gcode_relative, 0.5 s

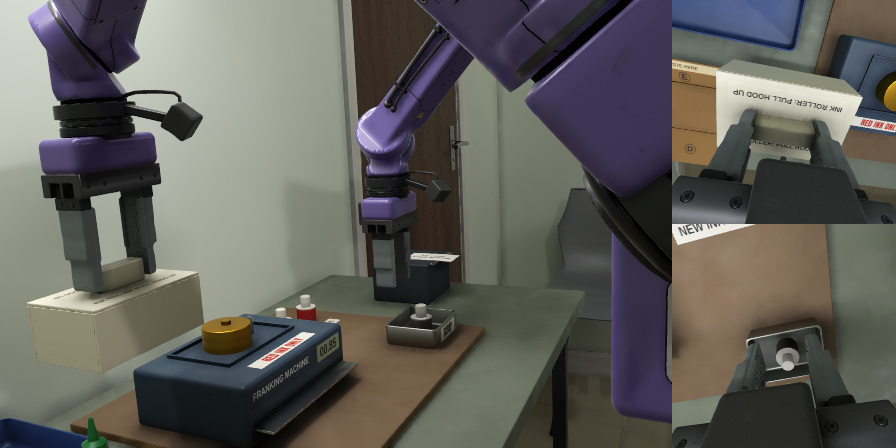R 499 -323 903, 0 0 -100, 0 -100 0, 42. L 557 151 1024, 0 0 -100, 3 -100 0, 55. Base. Camera 77 563 1154, 50 -85 -17, -87 -49 -7

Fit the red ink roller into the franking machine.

T1 G91 G1 X106.7 Y0.3 Z-0.4 A-0.2 B-0.3 C0.0 S45.3
T2 G91 G1 X0.0 Y0.0 Z0.0 A0.0 B0.0 C0.0 S45.0
